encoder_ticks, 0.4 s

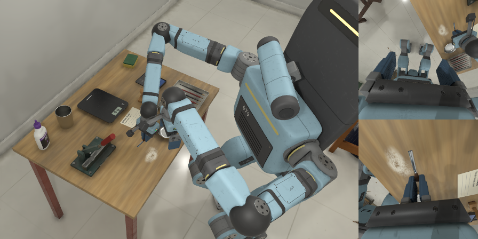R joints 98 41 -114 113 87 -68 34, 529 -197 73, 5 3 -100, 61 -80 0, 9. L joints 112 22 -87 99 112 -98 79, 510 40 380, 0 0 -100, 0 -100 0, 94. Torso joints 185. Camera 760 678 1238, -27 -61 -75, -95 30 10
3167,2519,747,3330,3034,1277,2430,9,3326,2300,1057,3176,3327,938,2948,94,185

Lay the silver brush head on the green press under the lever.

3223,2471,786,3171,3140,1202,2735,0,3327,2300,1058,3175,3328,937,2947,94,183
